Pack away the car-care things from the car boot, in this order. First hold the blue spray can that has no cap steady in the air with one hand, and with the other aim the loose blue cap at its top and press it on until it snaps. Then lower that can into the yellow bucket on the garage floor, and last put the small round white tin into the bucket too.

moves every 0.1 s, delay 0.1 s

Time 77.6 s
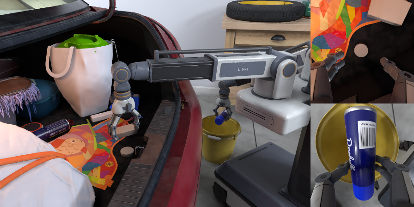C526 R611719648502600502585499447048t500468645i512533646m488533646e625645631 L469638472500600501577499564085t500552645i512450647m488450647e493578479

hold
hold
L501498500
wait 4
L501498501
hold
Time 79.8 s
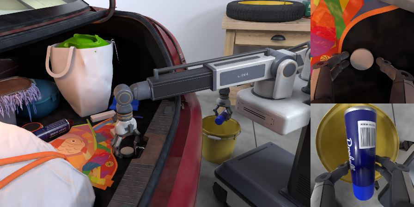C526 R611719648502600502585499447048t500468645i512533646m488533646e625645631 L469659471499600500577501563063t500541645i512461647m488461647e494596478

Lt500495500i500505500m500505500
Lt500495500i500505500m500505500
Lt500495500i500505500m500505500
Lt500495500i500505500m500505500
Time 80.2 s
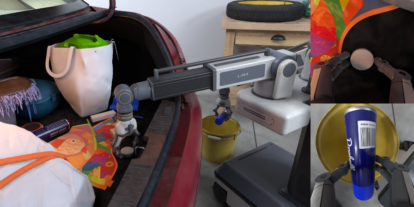C526 R611719648502600502585499447048t500468645i512533646m488533646e625645631 L469659471499600500577501563055t500536645i512464647m488463647e494596479

Lt500495500i500505500m500501500
Lt500495500i500505500m500499500
Lt500498500i500502500m500502500
Lt500492498i500508499m500508499
Lt500487496i500513498m500513498
L501500500t500485496i500515498m500513498
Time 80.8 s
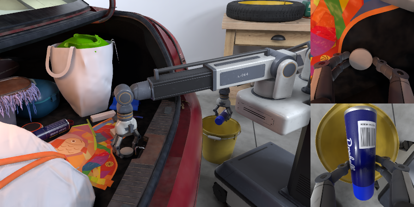C526 R611719648502600502585499447048t500468645i512533646m488533646e625645631 L470659471499600500577501563050t500531645i512464647m488464646e494596478

R501499501 L501495501t500485496i500516497m500514498
R501501502 L501487502t500485496
R502501502 L499473505500502500500
R502501502500501500500 L497462511499504501500
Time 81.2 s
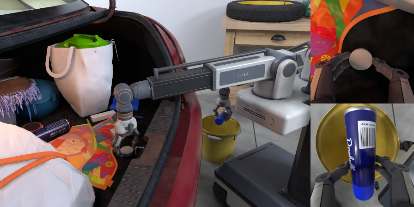C526 R612719648502600502585499447048t500468645i512533646m488533646e626645632 L470657471500600500577500563047t500530645i512466646m488466646e494594479

L495455519499507502500
L495452526499510503500
L496451530499512504500
L498451533498513504500
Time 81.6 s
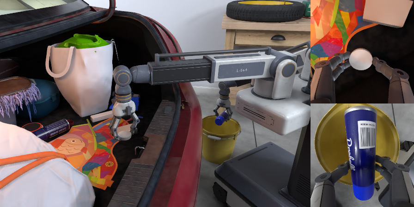C526 R612720649502600502584499446048t500468645i512533646m488533646e626646632 L468640478497600499583503556047t500530645i512466646m488466646e494580485

L503451532498513504500
L507451531499513505500
L513451529499514506500
L519451527499514506500
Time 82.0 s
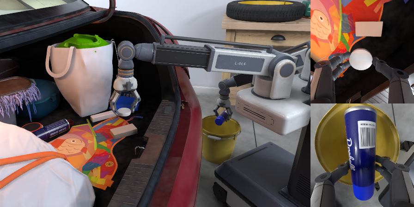C526 R612720649502600502584499446048t500468645i512533646m488533646e626646632 L468620491490600497591510539047t500530645i512466646m488466646e499564497

L525453525499514506500
L529455524500514507500
L532457523500515507500
L535458522499515506500
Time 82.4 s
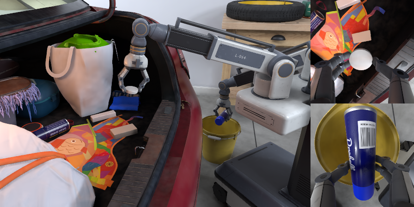C526 R612720649502600502584499446048t500468645i512533646m488533646e626646632 L477601502480598499596519520047t500530645i512466646m488466646e513549506

L538461523499514506500
L540463524500514506500
L541466525500514506500
L541468527499515505500
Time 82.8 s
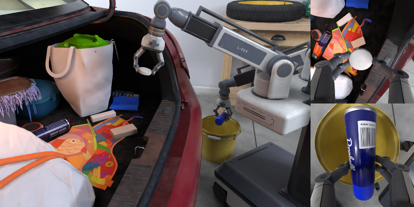C526 R612720649502600502584499446048t500468645i512533646m488533646e626646632 L492585512471596502596529499047t500530645i512466646m488466646e532538512

L540472530499515504500
L539475533499515504500
L538479537499516503500
L538482540498516502500
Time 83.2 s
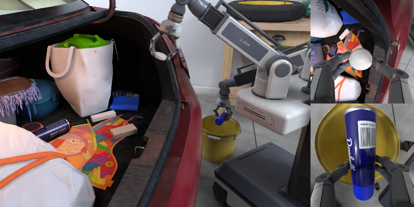C526 R612720649502600502584499446048t500468645i512533646m488533646e626646632 L508573525465594507591535479047t500530645i512466646m488466646e550531520

L535488543497516501500
L532493546497517501500
L529499549497517500500
L527504549497516499500
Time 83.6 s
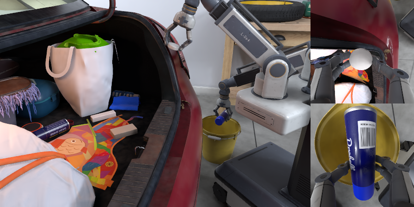C526 R612720649502600502584499446048t500468645i512533646m488533646e626646632 L522568543465593511582536457047t500530645i512466646m488466646e562528531

L526511550497516498500
L524515549496516497500
L524520547496516496500
L523524545496515496500
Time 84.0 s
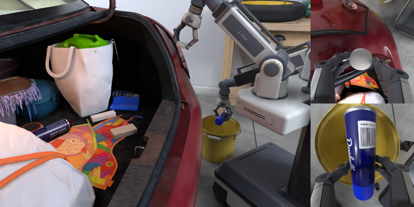C526 R612720649502600502584499446048t500468645i512533646m488533646e626646632 L533573564470594514571532437047t500530645i512466646m488466646e568531546

L524528543496514496500
L524530541496514496500
L525533538496514495500
L526535535495513495500
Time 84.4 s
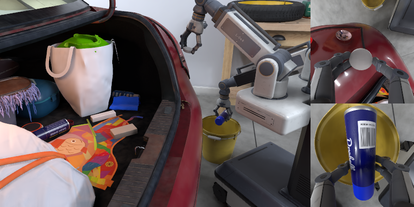C526 R612720649502600502584499446048t500468645i512533646m488533646e626646632 L542584583478597512558523422047t500530645i512466646m488466646e572539561

L528537532495513495500
L529538529496512496500
L530539526496512496500
L531540525496512495500
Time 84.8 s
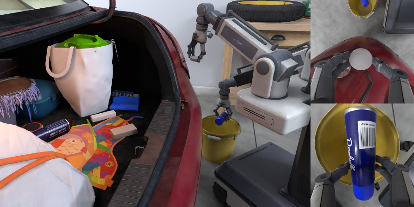C526 R612720649502600502584499446048t500468645i512533646m488533646e626646632 L554600597486599508543513411047t500530645i512466646m488466646e577550574

L532541523496512495500
L532540521496511495500
L529537519496510496500
L526532516497508496500
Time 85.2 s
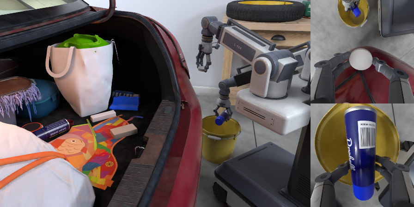C526 R612720649502600502584499446048t500468645i512533646m488533646e626646632 L567618607494600503528505404047t500530645i512466646m488466646e583563584

L519523511498506497500
L512514506499504498500
L506506503
hold
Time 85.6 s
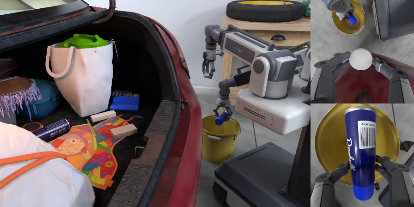C526 R612720649502600502584499446048t500468645i512533646m488533646e626646632 L575629612498600499519500402047t500530645i512466646m488466646e587571590

hold
hold
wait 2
L499499499
hold
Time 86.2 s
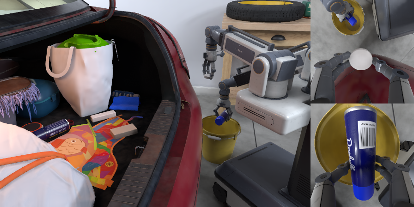C526 R612720649502600502584499446048t500468645i512533646m488533646e626646632 L575629612498600500519500402047t500530645i512466646m488466646e588572590

L500499499
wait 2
R500499500e499501500 Le499501501
R500502500 L500502499
R500506500e499508500 L500507499e499508501
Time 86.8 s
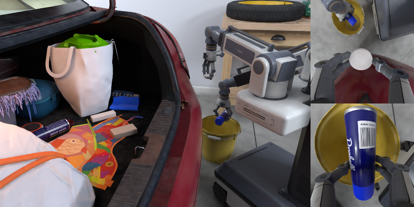C526 R612721649502600502584499446048t500468645i512533646m488533646e626646632 L575630612498600500519500402047t500530645i512466646m488466646e587572590

R500510500e499512500 L500512500e499512501
R500516499e499517500 L501517500e499518501
R500519499e499521500 L501520500e500521500
R500523500e499525500 L501524499e500525500
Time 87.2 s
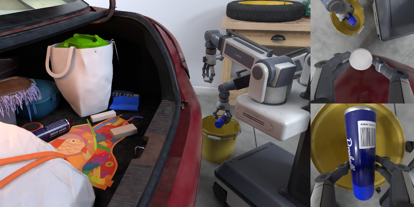C526 R612726649502600502584499446048t500468645i512533646m488533646e626651632 L575636612498600500519500402047t500530645i512466646m488466646e587578590

R500527500e499528501 L500528499e500528500
R500529500e499529501 L500529500e500529500
R500527500e499527500 L500527500e499527500
R500519500e499521500 L500520500e500521500
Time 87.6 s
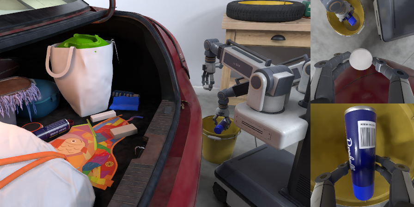C526 R612739649502600501584499446048t500468645i512533646m488533646e626663632 L575648612498600500519500402047t500530645i512466646m488466646e587589590

R500517500e500519500 L500519499e500520500
R500519499e500521500 L501520499e500522500
R500521499e500523500 L501522499e500523500
R500521500e500523500 L501522500e500523500
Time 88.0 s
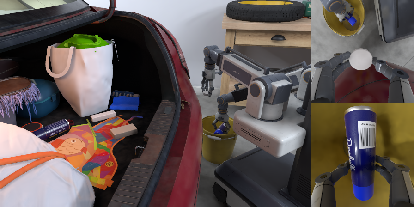C526 R612748649502600502584499446048t500468645i512533646m488533646e626672632 L575657612498600500519500402047t500530645i512466646m488466646e587598590

R500521500e500523501 L500522500e499523500
R500522500e500523500 L500522500e499523500
R500520500e500521500 L500521499e499522500
R500517500e500518500 L500518499e500519500
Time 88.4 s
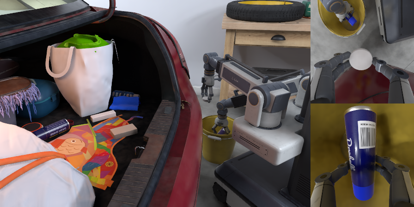C526 R612757649502600501584499446048t500468645i512533646m488533646e626682632 L575667612498600500519500402047t500530645i512466646m488466646e588608590

R501514500e500516500 L500515499e500517500
R500516500e500518500 L500517500e500519500
R500521500e500522500 L501521500e500523500
R500520500e499522500 L501521500e500522500
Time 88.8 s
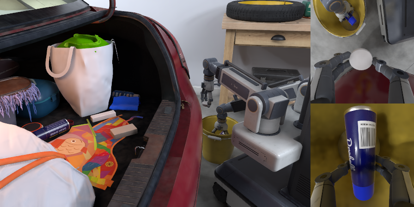C526 R612765649502600502584499446048t500468645i512533646m488533646e626690632 L575675612498600500519500402047t500530645i512466646m488466646e587616590

R500520500e500521500 L500521500e500522500
R500519500e500520500 L500520499e499521500
R500517499e500518500 L500517499e500518500
R500516499e500518500 L500517500e500519500
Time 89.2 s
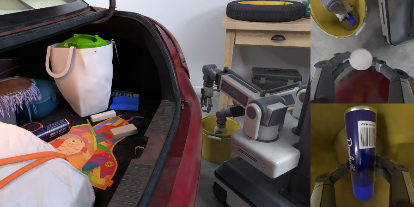C526 R612774649502600501584499446048t500468645i512533646m488533646e626699632 L575684612498600500519500402047t500530645i512466646m488466646e588625590

R500519500e500520500 L500520500e500522500
R500520500e500521500 L501521500e500522500
R500518500e500519500 L501518499e500520500
R500515500e500517500 L500516499e500517500
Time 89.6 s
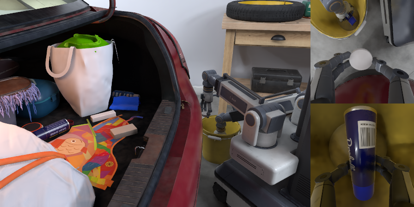C526 R612783649502600501584499446048t500468645i512533646m488533646e626707632 L575692612498600500519500402047t500530645i512466646m488466646e588633590

R500512500e500514500 L500513500e499515500
R500507500e500509500 L500508500e499511501
hold
hold
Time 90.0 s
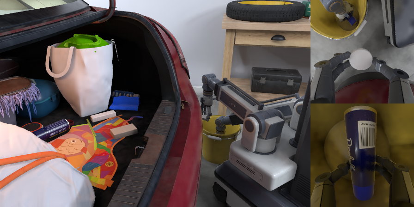C526 R612788649502600501584499446048t500468645i512533646m488533646e626713632 L575697612498600500519500402047t500530645i512466646m488466646e588640590

hold
hold
hold
R500503499500499499500
R500507498
